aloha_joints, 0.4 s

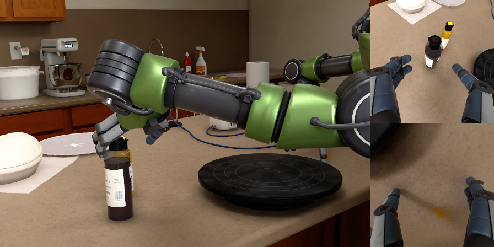R joints 3 32 49 10 -116 10, 599 -222 29, 9 6 -99, 97 -24 7, 126, tips 0 -75 146, 12 74 147, -12 74 147. L joints 38 3 102 62 -100 40, 557 375 177, 75 -10 -65, -13 -99 0, 82, tips 0 50 146, 12 -49 147, -12 -49 147. Torso joints 816. Camera -145 758 372, 79 -58 -20, -60 -80 -4
[0.664, 0.059, 1.773, 1.076, -1.752, 0.705, 0.65, 0.000, 0.050, 0.146, 0.012, -0.049, 0.147, -0.012, -0.049, 0.147, 0.055, 0.567, 0.849, 0.183, -2.016, 0.180, 1.00, 0.000, -0.075, 0.146, 0.012, 0.074, 0.147, -0.012, 0.074, 0.147, 0.816]

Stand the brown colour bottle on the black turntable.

[0.576, 0.141, 1.509, 1.050, -1.587, 0.587, 0.58, 0.000, 0.046, 0.146, 0.012, -0.045, 0.147, -0.012, -0.045, 0.147, 0.055, 0.567, 0.848, 0.183, -2.016, 0.180, 1.00, 0.000, -0.075, 0.146, 0.012, 0.074, 0.147, -0.012, 0.074, 0.147, 0.816]
